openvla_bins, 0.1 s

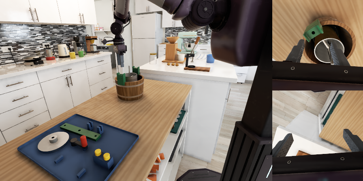R 475 -350 837, 3 92 38, -100 6 -4, 110. L -99 -169 899, 5 92 40, -38 -35 86, 56. Base. Camera 440, -3 -92 -38

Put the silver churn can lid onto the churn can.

128 128 128 128 128 128 255 118 135 114 128 133 131 131 128 128 128
